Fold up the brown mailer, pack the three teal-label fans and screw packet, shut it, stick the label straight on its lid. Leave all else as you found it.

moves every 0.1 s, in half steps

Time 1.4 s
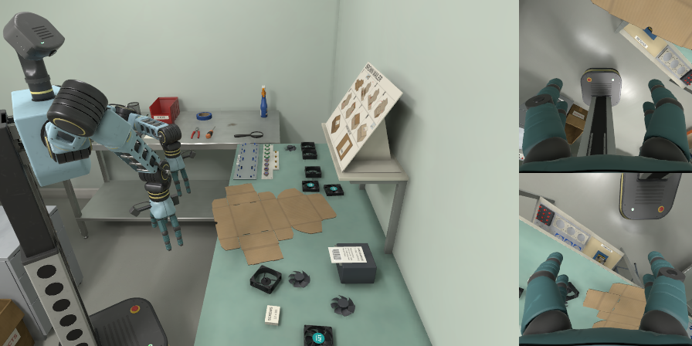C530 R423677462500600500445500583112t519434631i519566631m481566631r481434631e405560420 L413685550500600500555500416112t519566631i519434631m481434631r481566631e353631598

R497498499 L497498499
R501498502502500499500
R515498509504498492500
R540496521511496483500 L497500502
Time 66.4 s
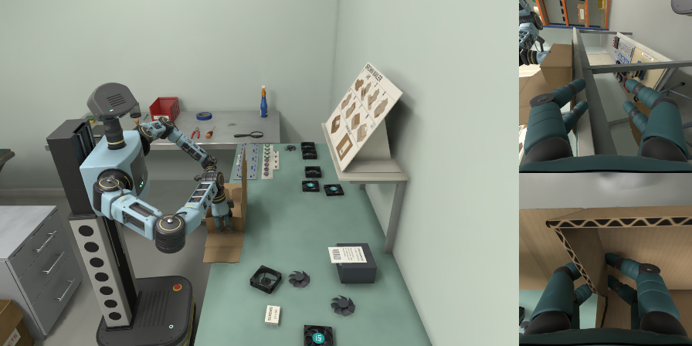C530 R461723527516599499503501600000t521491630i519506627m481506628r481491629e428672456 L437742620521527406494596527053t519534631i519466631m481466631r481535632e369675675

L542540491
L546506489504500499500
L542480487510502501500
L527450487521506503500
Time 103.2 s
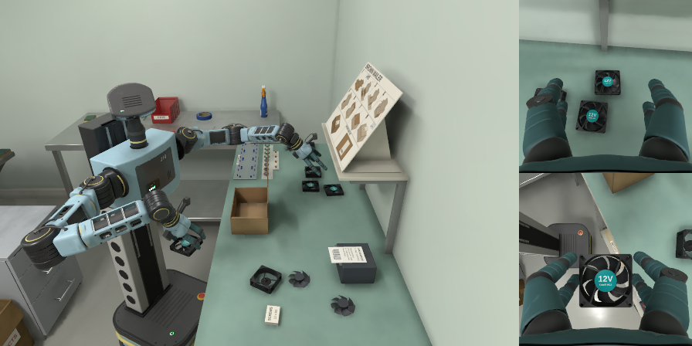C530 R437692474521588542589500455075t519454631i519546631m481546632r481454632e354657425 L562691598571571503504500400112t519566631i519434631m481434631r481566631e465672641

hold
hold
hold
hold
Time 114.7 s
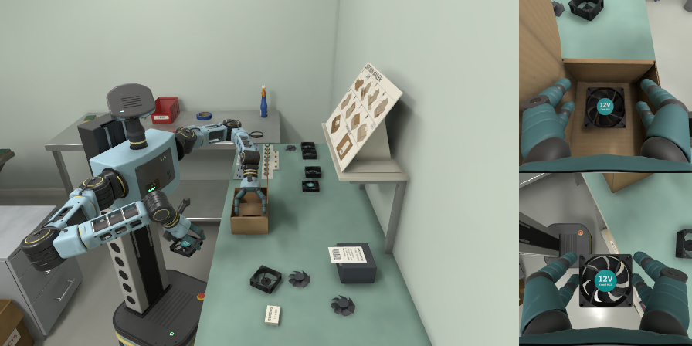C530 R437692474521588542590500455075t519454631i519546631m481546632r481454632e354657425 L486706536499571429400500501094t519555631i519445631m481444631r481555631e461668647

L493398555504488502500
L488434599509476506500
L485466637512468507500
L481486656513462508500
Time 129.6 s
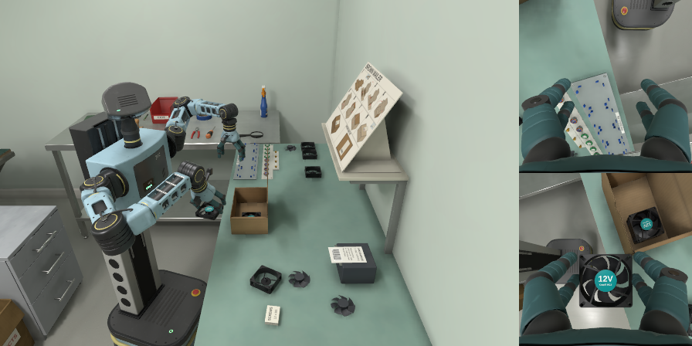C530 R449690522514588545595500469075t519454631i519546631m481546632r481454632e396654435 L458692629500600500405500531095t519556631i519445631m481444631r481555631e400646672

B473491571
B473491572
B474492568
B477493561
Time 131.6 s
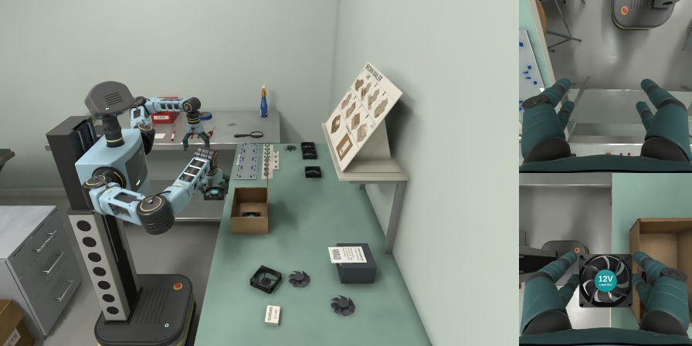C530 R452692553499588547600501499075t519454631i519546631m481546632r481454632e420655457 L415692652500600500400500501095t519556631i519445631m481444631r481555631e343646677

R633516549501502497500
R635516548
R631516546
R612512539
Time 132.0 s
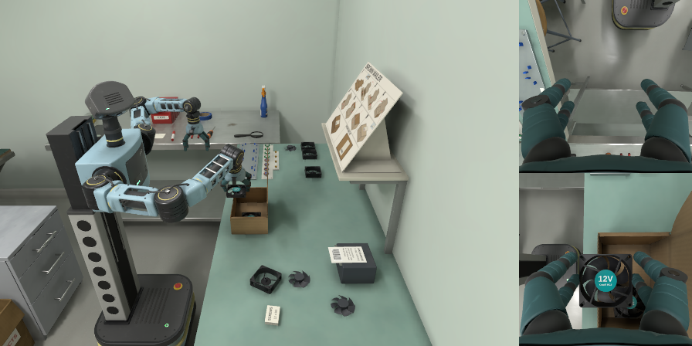C530 R474695562499588547600501499075t519454631i519546631m481546632r481454632e427657473 L415692653500600500400500501095t519556631i519445631m481444631r481555631e343646677

R587510531
R555506519
hold
R508500502501502497500
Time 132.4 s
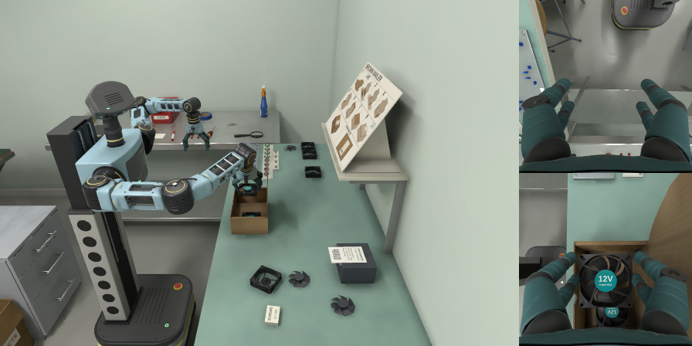C530 R483696565500588547600500499075t519454631i519546631m481546632r481454632e430657484 L415692653500600500400500501095t519556631i519445631m481444631r481555631e343646677

hold
R499498498
hold
R503504498
R509516496
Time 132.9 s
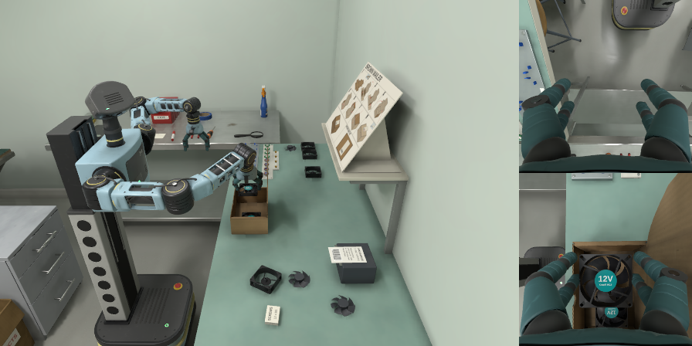C530 R483696565501588547600500498075t519454631i519546631m481546632r481454632e430657484 L415692653500600500400500501095t519556631i519445631m481444631r481555631e343646677

R515536497
R517558496
R513578498
R508594497
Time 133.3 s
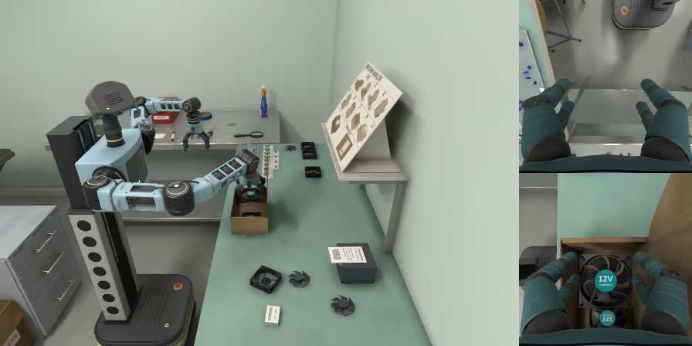C530 R486704565501588547600500498075t519454631i519546631m481546632r481454632e430661486 L415692653500600500400500501095t519556631i519445631m481444631r481555631e343646677

R503592498
R499576498
R499554498
R496536498
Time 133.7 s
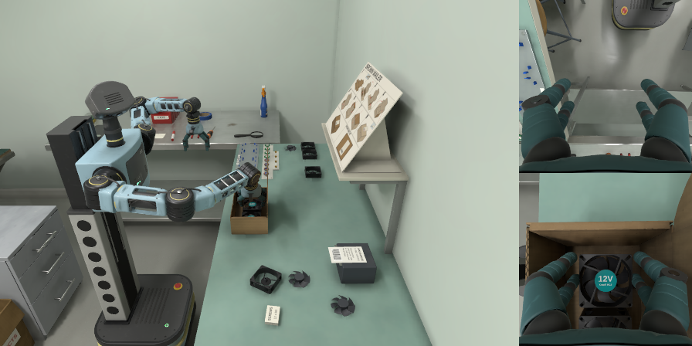C530 R487718565501588547600500498075t519454631i519546631m481546632r481454632e430667487 L415692653500600500400500501095t519556631i519445631m481444631r481555631e343646677

R496524498
hold
hold
R499500498
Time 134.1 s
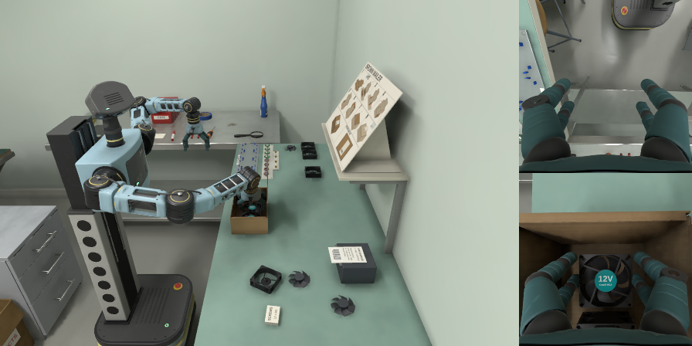C530 R486721565501588547600500498075t519454631i519546631m481546632r481454632e429669487 L415692653500600500400500501095t519556631i519445631m481444631r481555631e343646677

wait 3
Rm500490500r500511500
Rm500497500r500504500
Rt500499500i500501500m500501500r500499500
Rt500496500i500504500m500503500r500497500
Rt500494500i500506500m500505500r500495500
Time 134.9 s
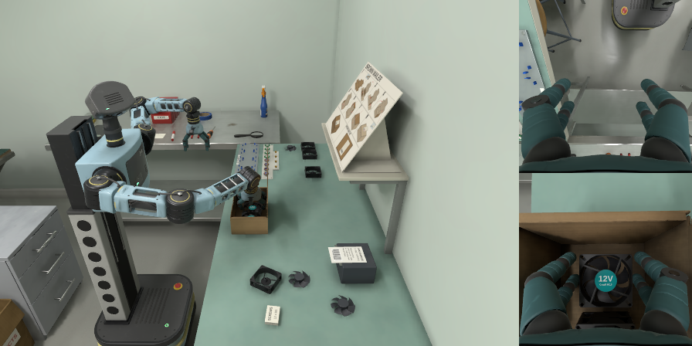C530 R487721565501588547600500498080t519452631i519548631m481548632r481452632e429669487 L415692653500600500400500501095t519556631i519445631m481444631r481555631e343646677

Rt500491500i500509500m500510500r500490500
Rm500507499r500493499
Rm500504499
R499496498t500499500
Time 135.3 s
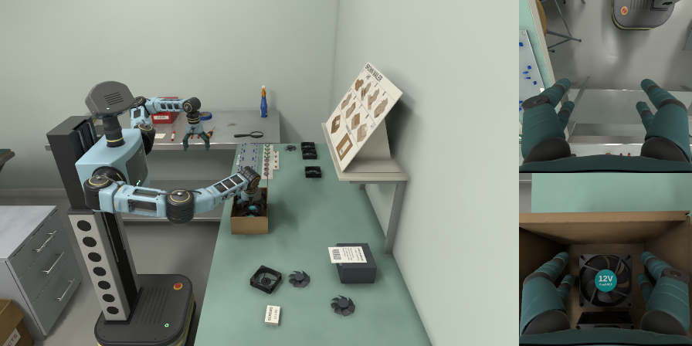C530 R487721565501588547600500498094t519444631i519555631m481555631r481445631e429669487 L415692653500600500400500501095t519556631i519445631m481444631r481555631e343646677

R499484498
R499466498
R496432498
R495402496e504450495
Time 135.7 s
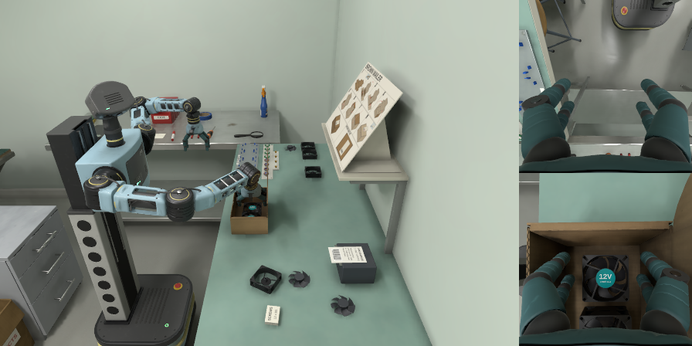C530 R487715565501588547600500498095t519444631i519555631m481556631r481445631e430667487 L415692653500600500400500501095t519556631i519445631m481444631r481555631e343646677

R495378489499508503500e502438489
R491376475498520508500e497436478
R483408444498550518500
R473446415494580528500
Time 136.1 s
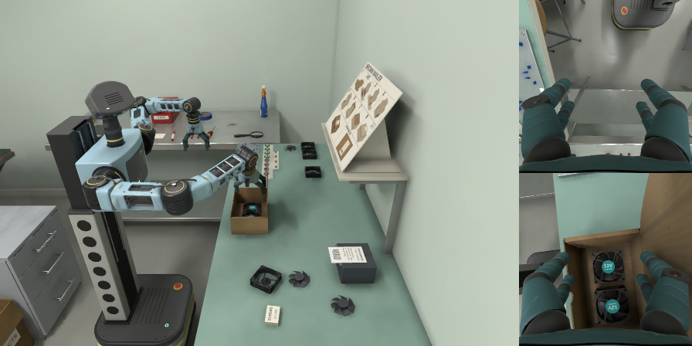C530 R485697560504589546598505482095t519444631i519555631m481556631r481445631e430657482 L415692653500600499400500501095t519556631i519445631m481444631r481555631e343646677

R466476391496602534500
R463488378498612537500
R461494375500616536500
R462496377503618537500
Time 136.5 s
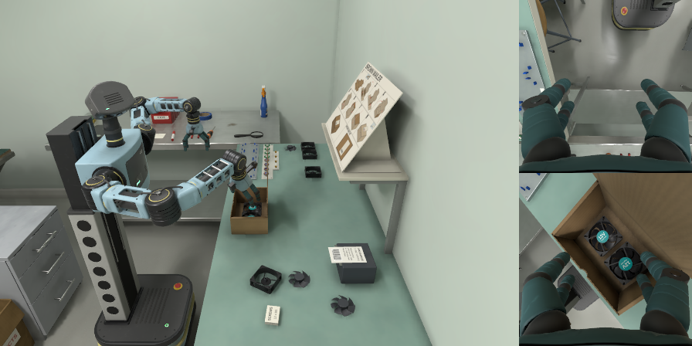C530 R480695541513591539566521428095t519444631i519555631m481556631r481445631e423653464 L415692652500600499400500501095t519556631i519445631m481444631r481555631e343646677

R472498377505618533500
R485502376508620531500e445488424
R501506375510620527500e447490434
R513508374512620526500e448490443
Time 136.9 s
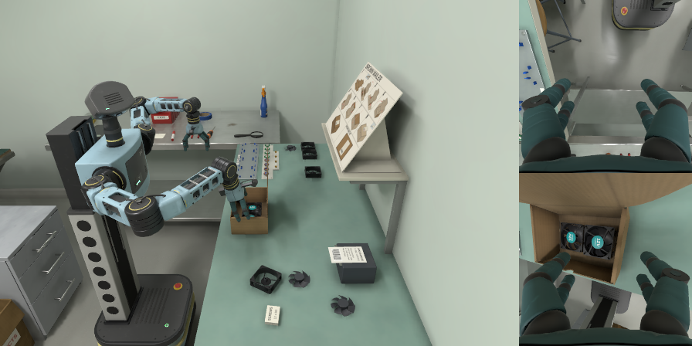C530 R479695521522592532503532405095t519444631i519555631m481556631r481445631e414651450 L415692652500600499400500501095t519556631i519445631m481444631r481555631e343646677

R517510374515620523500
R520510374516620521500
R520510374521620517500
R520510374522618515500
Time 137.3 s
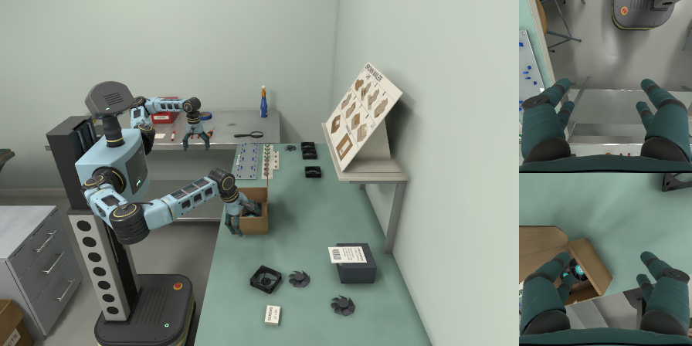C530 R483697500530592524441538429095t519444631i519555631m481556631r481445631e406651442 L415692652500600499400500501095t519556631i519445631m481444631r481555631e343646677

R520510377525618512500
R520510377527618508500
R521510376530618506500
R521510376531618503500
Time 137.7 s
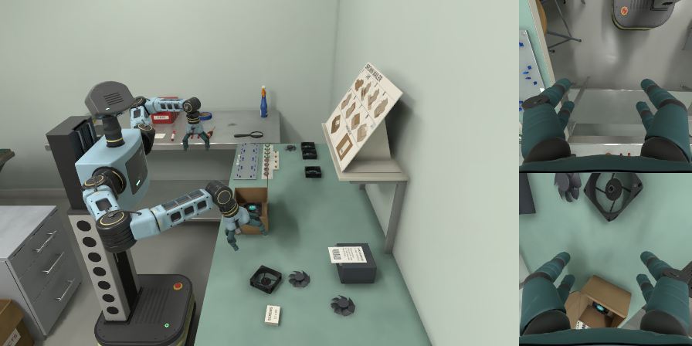C530 R487698480538591516409540488095t519444631i519555631m481556631r481445631e399653436 L415692652500600500400500501095t519556631i519445631m481444631r481555631e343646677

R521510376534618501500e465504480
R521510376535616499500
R520508377540616495500
R518508375542614494500
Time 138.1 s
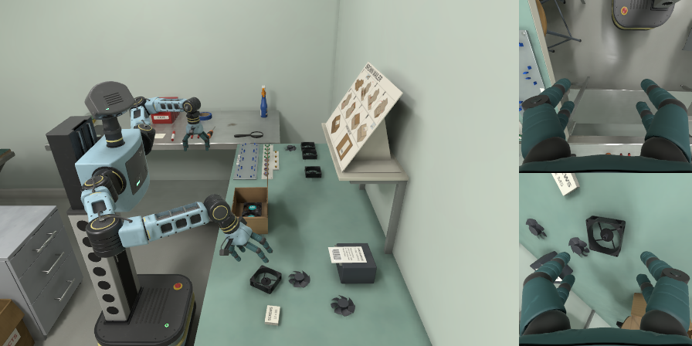C530 R491700459546589507423536553095t519444631i519555631m481556631r481445631e393654433 L415692652500600500400500501095t519556631i519445631m481444631r481555631e343647677

R518510375544614490500
R521510376544612487500
R521510376548612485500
R520508381548608483500
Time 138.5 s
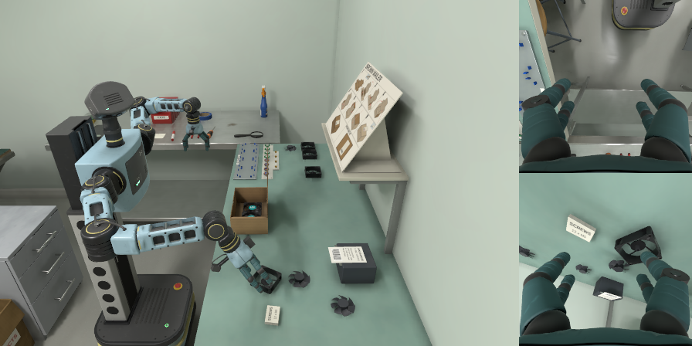C530 R495702439553585498474518595095t519444631i519555631m481556631r481445631e390656431 L415692652500600500400500501095t519556631i519445631m481444631r481555631e343647677

R516508396542592484500
R512506420533572485500
R507502450521546491500
hold
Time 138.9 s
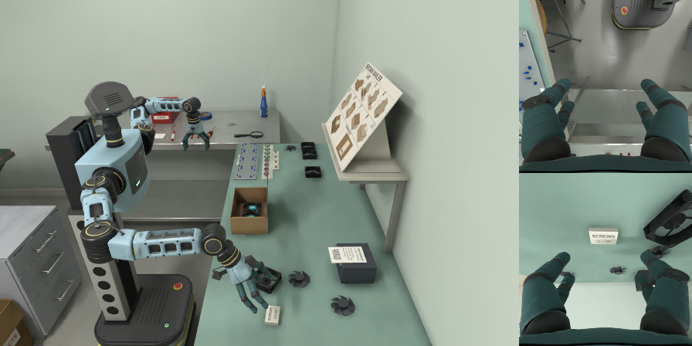C530 R497703426556582492513500599095t519444631i519555631m481556631r481445631e389658431 L415692652500600500400500501095t519556631i519445631m481444631r481555631e343647677

hold
hold
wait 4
R499498503
hold
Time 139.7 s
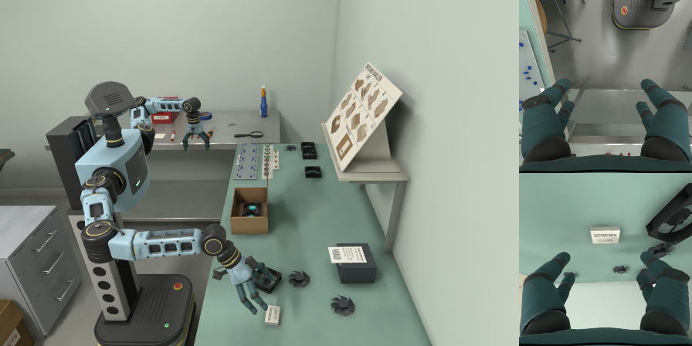C530 R497703426556582491515500599095t519444631i519555631m481556631r481445631e389658431 L415692652500600500400500501095t519556631i519445631m481444631r481555631e343647677

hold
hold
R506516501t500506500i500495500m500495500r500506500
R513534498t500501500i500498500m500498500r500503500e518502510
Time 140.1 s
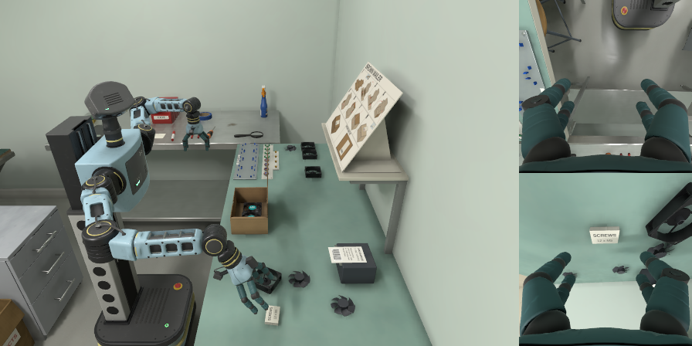C530 R498704426557582491515500599090t519447631i519554631m481554631r481447631e390658431 L415692652500600500400500501095t519556631i519445631m481444631r481555631e343647677

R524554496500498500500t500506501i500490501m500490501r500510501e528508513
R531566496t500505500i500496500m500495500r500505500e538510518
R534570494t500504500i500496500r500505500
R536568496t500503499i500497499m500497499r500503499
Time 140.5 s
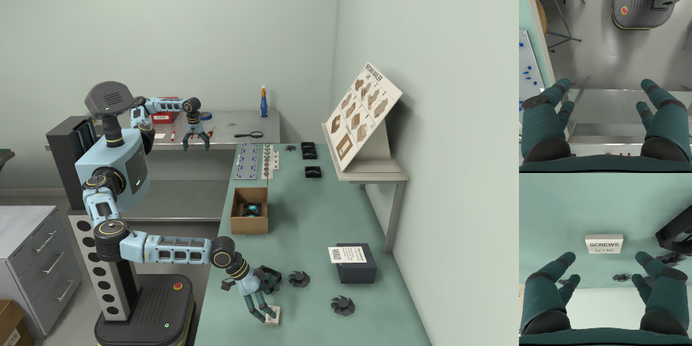C530 R503715425556582492514500599080t519452631i519548632m481548631r481453631e395659434 L415692652500600500400500501095t519556631i519445631m481444631r481555631e343646677

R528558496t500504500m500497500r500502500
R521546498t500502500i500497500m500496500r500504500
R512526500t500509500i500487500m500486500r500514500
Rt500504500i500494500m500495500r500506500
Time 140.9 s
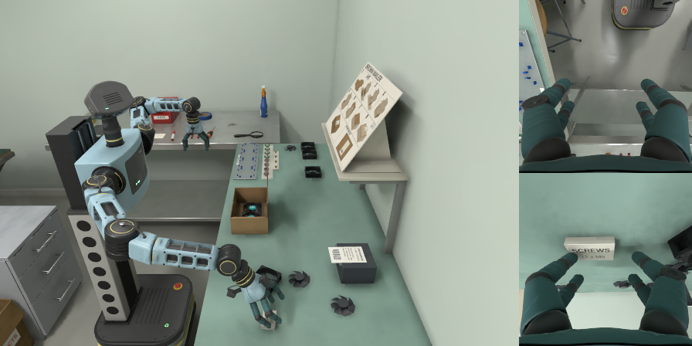C530 R506720425556582491515501599069t518455631i519541631m481540631r481461631e400662437 L414692653500600499400500501095t519556631i519445631m481444631r481555631e343646677

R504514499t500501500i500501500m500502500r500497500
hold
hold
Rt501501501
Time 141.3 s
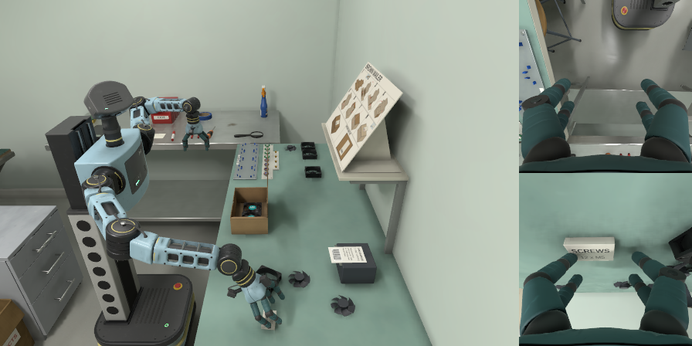C530 R506721425556582490515502599073t518454630i519544631m481544631r481456631e401662438 L415692653500600499400500501095t519556631i519445631m481444631r481555631e343646677

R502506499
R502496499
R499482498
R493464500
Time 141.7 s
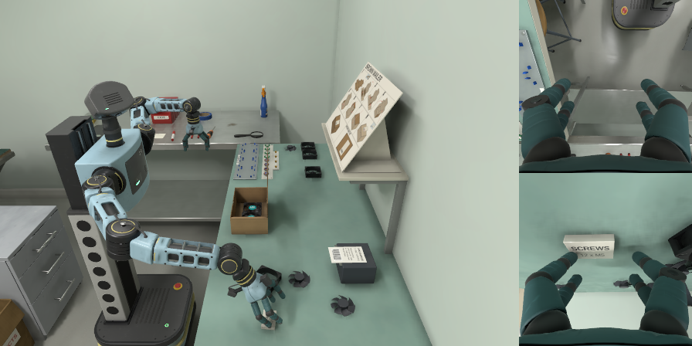C530 R507719425556582491515501599073t519455631i519544631m481544631r481456631e401662438 L415692652500600500400500501095t519556631i519445631m481444631r481555631e343646677

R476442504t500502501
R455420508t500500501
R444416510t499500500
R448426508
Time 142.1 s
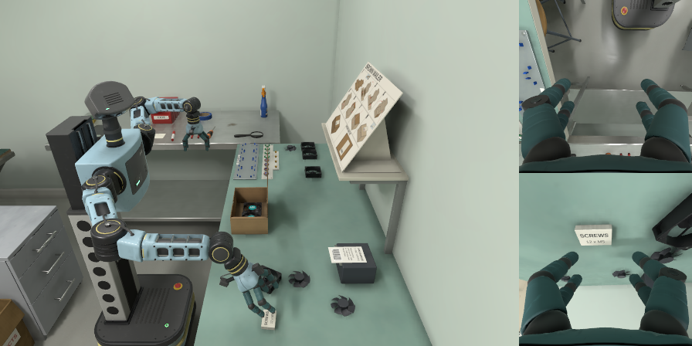C530 R501708426557582492515500599072t519456632i519544631m481544631r481456631e394659434 L415692652500600500400500501095t519556631i519445631m481444631r481555631e343646677

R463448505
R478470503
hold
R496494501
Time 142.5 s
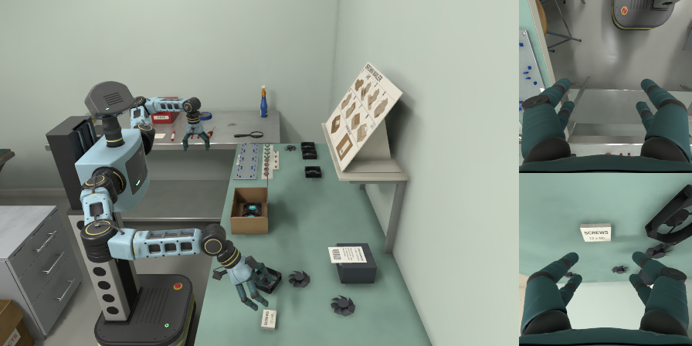C530 R497703426557582492514500599072t518456631i519544631m481544631r481456631e389657431 L415692652500600500400500501095t519556631i519445631m481444631r481555631e343646677

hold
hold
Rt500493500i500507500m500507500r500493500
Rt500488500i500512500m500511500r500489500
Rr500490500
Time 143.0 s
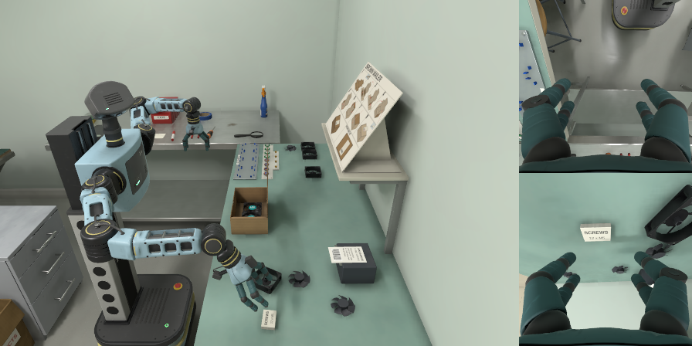C530 R497703426556582492514500599083t518450632i519549632m481549632r481451631e389657431 L415692652500600500400500501095t519556631i519445631m481444631r481555631e343646677

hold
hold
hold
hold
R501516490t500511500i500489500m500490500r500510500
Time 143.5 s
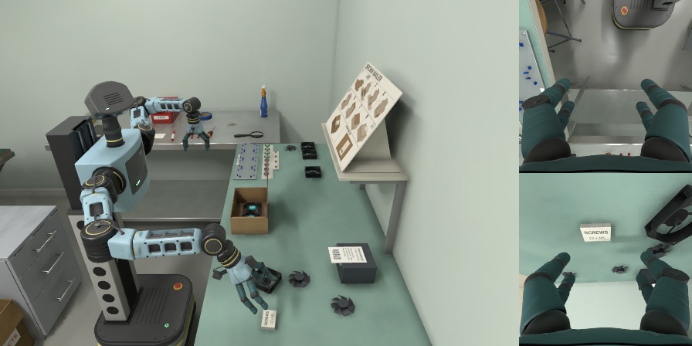C530 R497703426557582492514500599095t518444631i519555631m481555632r481445631e389657431 L415692652500600500400500501095t519556631i519445631m481444631r481555631e343646677

R504532481500498500500
R510554475500496500500t501500500i500499500m500499500r500501500
R517566475t500504500i500491500m500491500r500510500
R525572479t500501500i500499500m500499500r500502500
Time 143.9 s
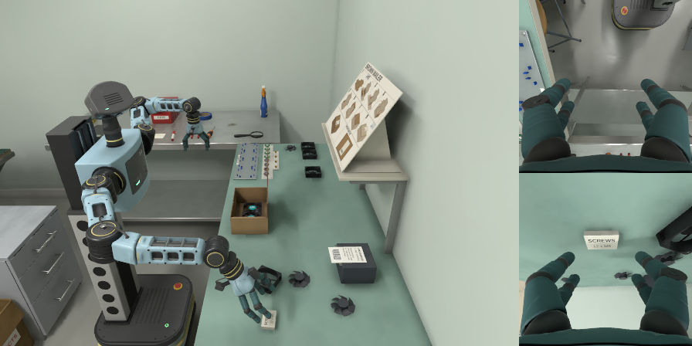C530 R499711422556582493513500599078t518452632i519546632m481546632r481454632e391659432 L415692652500600500400500501095t519556631i519445631m481444631r481555631e343646677

R528568489499498498500t500509500i500489500m500489500r500511500
R527558494t500502499i500500499m500500499r500500499
R521546496t500504500i500493500m500493500r500507500
R512528497t500498500i500503500m500503500r500497500
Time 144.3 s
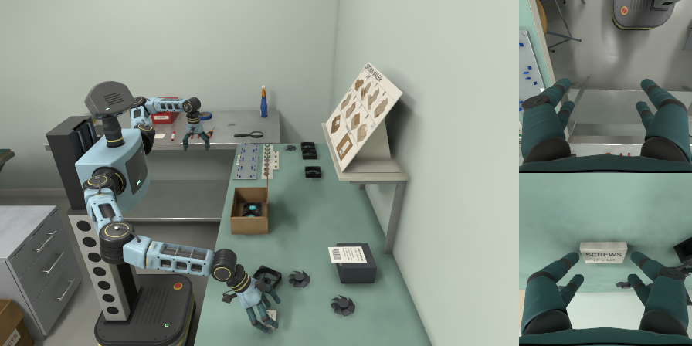C530 R504721421557582493512500599068t518457631i519541631m481541631r481460631e397662435 L415692652500600500400500501095t519556631i519445631m481444631r481555631e343646677

Rm500503500r500497500
hold
Ri500503499
hold
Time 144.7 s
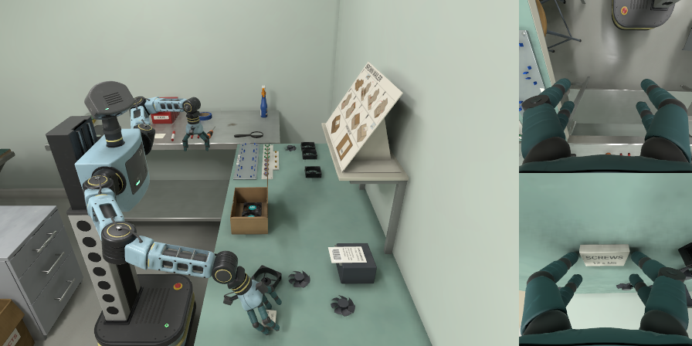C530 R504722421557582493512500599072t518455631i519543631m481544631r481456631e398663436 L415692652500600500400500501095t519556631i519445631m481444631r481555631e343646677

Ri500503500
Rt500511500i500488500m500489500r500511500
Ri500488500
Rt500511500i500488500m500489500r500511500
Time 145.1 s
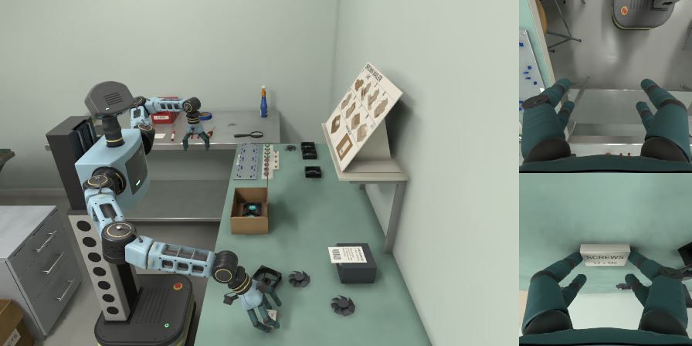C530 R504722421557582493512500599058t518463632i519537631m481536632r481464631e398663436 L415692652500600500400500501095t519556631i519445631m481444631r481555631e343646677

R498500501t500503499i500496499m500496499r500504499
Rt500508498i500488498m500489498r500511498
Rt500513497i500479496m500482496r500518496
Rt500514498i500477496m500482496r500518496
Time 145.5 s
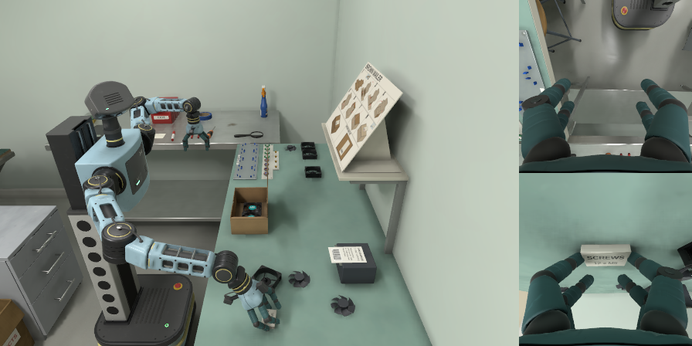C530 R504722421557582493512500599054t518465630i519536631m481523629r481478629e398663436 L415692652500600500400500501095t519556631i519445631m481444631r481555631e343646677

Rt500517497i500473494m500483495r500517495
Rt500517497m500490497r500510497
Rt500514498i500478496m500499500r500501500
Rt500510499i500482498m500507503r500493503
